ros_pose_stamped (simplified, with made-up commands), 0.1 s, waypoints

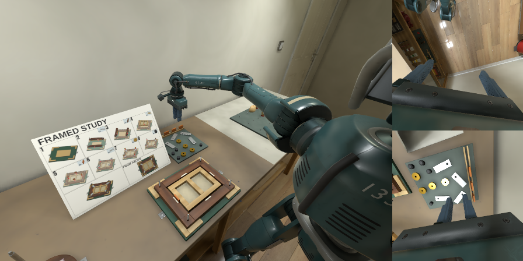R 364 -641 945, -1 0 -100, 49 -87 -1, 24. L 349 290 1057, 0 0 -100, 0 100 0, 110. Base. Camera 466 165 1432, -21 -79 -57, -98 21 6
right_pose: {position: {x: 0.3639, y: -0.6412, z: 0.9445}, orientation: {x: -0.967, y: -0.254, z: 0.007, w: 0.003}}
right_gripper: {position: 0.0243}
left_pose: {position: {x: 0.3486, y: 0.2896, z: 1.0566}, orientation: {x: 0.000, y: 1.000, z: 0.000, w: 0.000}}
left_gripper: {position: 0.1100}
base: {forward: 0.0000, left: 0.0000, turn_left: 0.000}

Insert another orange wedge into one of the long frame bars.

right_pose: {position: {x: 0.3732, y: -0.6798, z: 0.9275}, orientation: {x: -0.976, y: -0.219, z: 0.004, w: -0.003}}
left_pose: {position: {x: 0.3487, y: 0.2897, z: 1.0566}, orientation: {x: 0.000, y: 1.000, z: 0.000, w: 0.000}}
base: {forward: -0.0002, left: 0.0001, turn_left: 0.000}
